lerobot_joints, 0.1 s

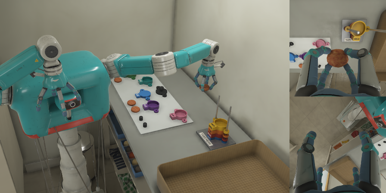R joints 112 40 -52 92 120 -115 -2, 346 -78 1313, 0 0 -100, 0 100 0, 126, tips 0 -73 123, 72 0 123, 0 72 123, -72 0 123. L joints 106 37 104 92 -110 -88 111, 264 663 1135, -1 0 -100, 80 60 -1, 48, tips 0 30 123, 31 0 123, 0 -31 123, -31 0 123. Torso joints 503. Base. Camera 1299 -241 1925, -74 40 -54, 47 88 0
{"right_j1.pos": 111.6, "right_j2.pos": 40.1, "right_j3.pos": -52.3, "right_j4.pos": 92.4, "right_j5.pos": 119.6, "right_j6.pos": -114.6, "right_j7.pos": -1.8, "right_grip.pos": 100, "right_thumb_x.pos": 0.0, "right_thumb_y.pos": -72.6, "right_thumb_z.pos": 123.2, "right_index_x.pos": 72.4, "right_index_y.pos": 0.0, "right_index_z.pos": 123.3, "right_middle_x.pos": 0.0, "right_middle_y.pos": 72.4, "right_middle_z.pos": 123.3, "right_ring_x.pos": -72.4, "right_ring_y.pos": 0.0, "right_ring_z.pos": 123.3, "left_j1.pos": 106.3, "left_j2.pos": 36.6, "left_j3.pos": 103.6, "left_j4.pos": 92.1, "left_j5.pos": -110.3, "left_j6.pos": -87.5, "left_j7.pos": 110.9, "left_grip.pos": 38, "left_thumb_x.pos": 0.0, "left_thumb_y.pos": 30.1, "left_thumb_z.pos": 122.7, "left_index_x.pos": 31.3, "left_index_y.pos": 0.0, "left_index_z.pos": 122.8, "left_middle_x.pos": 0.0, "left_middle_y.pos": -30.8, "left_middle_z.pos": 122.9, "left_ring_x.pos": -30.9, "left_ring_y.pos": 0.0, "left_ring_z.pos": 122.8, "t1.pos": 502.5, "forward.pos": 0.0, "left.pos": 0.0, "turn_left.pos": 0.0}

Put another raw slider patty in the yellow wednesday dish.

{"right_j1.pos": 111.7, "right_j2.pos": 40.1, "right_j3.pos": -52.3, "right_j4.pos": 92.3, "right_j5.pos": 119.6, "right_j6.pos": -114.7, "right_j7.pos": -1.8, "right_grip.pos": 100, "right_thumb_x.pos": 0.0, "right_thumb_y.pos": -72.5, "right_thumb_z.pos": 123.2, "right_index_x.pos": 72.3, "right_index_y.pos": 0.0, "right_index_z.pos": 123.3, "right_middle_x.pos": 0.0, "right_middle_y.pos": 72.3, "right_middle_z.pos": 123.3, "right_ring_x.pos": -72.3, "right_ring_y.pos": 0.0, "right_ring_z.pos": 123.3, "left_j1.pos": 103.9, "left_j2.pos": 38.9, "left_j3.pos": 104.9, "left_j4.pos": 79.0, "left_j5.pos": -108.4, "left_j6.pos": -90.4, "left_j7.pos": 120.3, "left_grip.pos": 26, "left_thumb_x.pos": 0.0, "left_thumb_y.pos": 25.9, "left_thumb_z.pos": 121.6, "left_index_x.pos": 24.2, "left_index_y.pos": 0.0, "left_index_z.pos": 120.8, "left_middle_x.pos": 1.0, "left_middle_y.pos": -23.2, "left_middle_z.pos": 120.9, "left_ring_x.pos": -25.5, "left_ring_y.pos": 0.0, "left_ring_z.pos": 121.6, "t1.pos": 502.3, "forward.pos": 0.1, "left.pos": 0.0, "turn_left.pos": 0.0}
